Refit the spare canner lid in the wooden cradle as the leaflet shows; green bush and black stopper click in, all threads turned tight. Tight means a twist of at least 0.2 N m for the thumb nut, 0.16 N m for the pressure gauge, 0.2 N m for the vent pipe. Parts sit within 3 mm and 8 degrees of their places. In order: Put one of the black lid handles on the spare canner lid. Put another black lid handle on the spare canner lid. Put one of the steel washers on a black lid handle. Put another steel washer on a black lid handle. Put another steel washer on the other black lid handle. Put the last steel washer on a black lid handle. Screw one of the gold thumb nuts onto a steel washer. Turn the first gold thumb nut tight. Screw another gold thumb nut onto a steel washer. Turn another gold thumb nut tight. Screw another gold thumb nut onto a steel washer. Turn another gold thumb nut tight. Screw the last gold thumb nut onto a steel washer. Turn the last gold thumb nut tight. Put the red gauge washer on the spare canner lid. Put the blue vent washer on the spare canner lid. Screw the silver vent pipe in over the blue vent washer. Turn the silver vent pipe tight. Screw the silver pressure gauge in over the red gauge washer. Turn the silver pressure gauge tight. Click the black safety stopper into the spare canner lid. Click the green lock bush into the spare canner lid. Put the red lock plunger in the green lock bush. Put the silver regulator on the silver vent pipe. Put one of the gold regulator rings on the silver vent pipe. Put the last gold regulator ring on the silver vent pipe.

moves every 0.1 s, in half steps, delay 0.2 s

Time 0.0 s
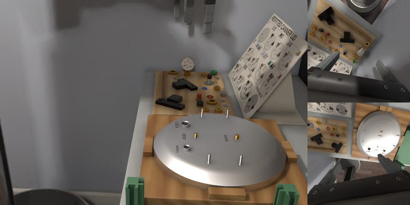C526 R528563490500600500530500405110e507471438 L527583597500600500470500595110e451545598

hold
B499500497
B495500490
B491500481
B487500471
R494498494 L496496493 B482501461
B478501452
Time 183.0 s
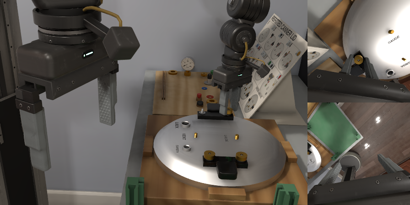C526 R475563345500600500449500414110e422472326 L553620482500600500443500418033e545518532

L499500503500378500500
L500500500500378500500
L500500500500380500500e490518506
L499500498500378500500
L499500498500378500500
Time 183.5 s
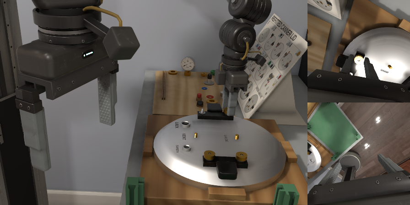C526 R475563345500600500449500414110e422472326 L553620482500600500544500410033e541524535

L500500500500378500500
L500500500500380500500
L500500500500378500500
L498500501501380502500e493512500
L498500501501380502500e499502498
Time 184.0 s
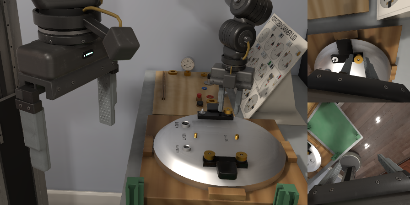C526 R475563345500600500449500414110e422472326 L553620482500600500598500482033e538530536

L502500499500398500500
L500500500500420500481e500502500
L500500500500452500500
hold
hold
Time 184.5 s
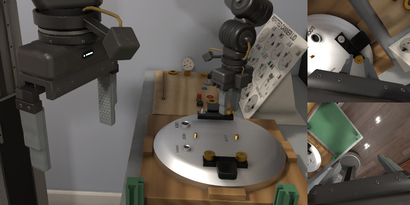C526 R475563345500600500449500414110e422472326 L553621482500600500576500565024e538530536

hold
L500500500500520500500
L500500500500544500500
L500500500500576500500
L500500500500600500500
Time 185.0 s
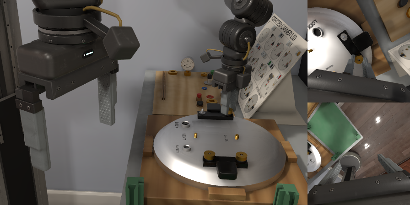C526 R475563345500600500449500414110e422472326 L553621482500600500580500560023e538530536

L500500500500616500500e514474496
L500500500500622500500
L500500500500620500500
L500500500500620500500
L500500500500622500500
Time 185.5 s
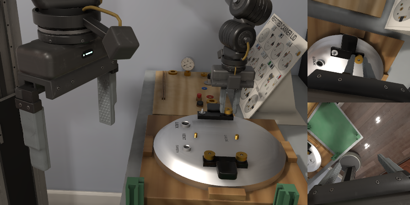C526 R475563345500600500449500414110e422472326 L553621482500600500597500474023e541524535

L500500500500622500500
L500500500500622500500e514472489
L500500500500622500500
L502500499500622500500
L502500499500622500500
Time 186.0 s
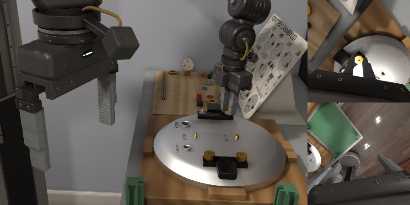C526 R475563345500600500449500414110e422472326 L553621482500600500526500403023e544519532

L502500499500622500500
L502500499500622500500
L502500499500624500500
L502500499500622500500e511470479
L502500499500622500500
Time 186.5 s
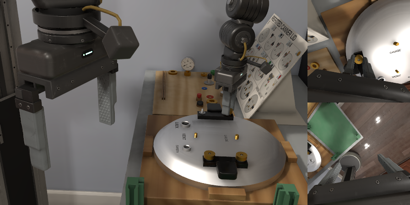C526 R475563345500600500449500414110e422472326 L553621482500600500429500430023e546513529

L500500500500496500500
hold
hold
hold
hold
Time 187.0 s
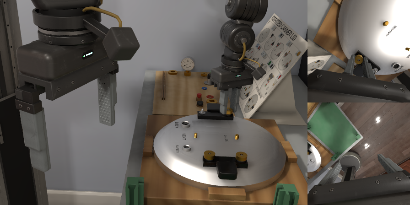C526 R475563345500600500449500414110e422472326 L553621482500600500411500454023e547511528

L500500500500510500500
L500500500498524501500
L500500500498534501500
L500500500500536500500
L500500500500536500500
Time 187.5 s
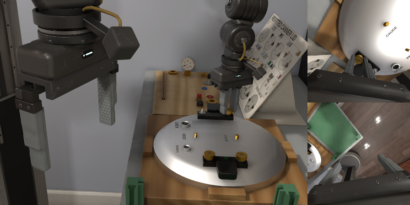C526 R475563345500600500449500414110e422472326 L553621482500600500407500462023e547511528

L500500500500534500500
L500500500500524500500
hold
hold
hold
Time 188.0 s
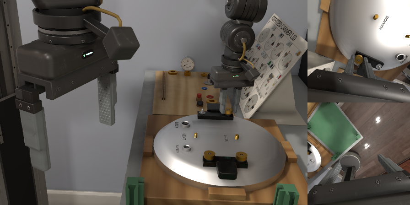C526 R475563345500600500449500414110e422472326 L553621482500600500401500486023e548510527

L500500500500502500511
hold
hold
hold
L500494500
L500482500
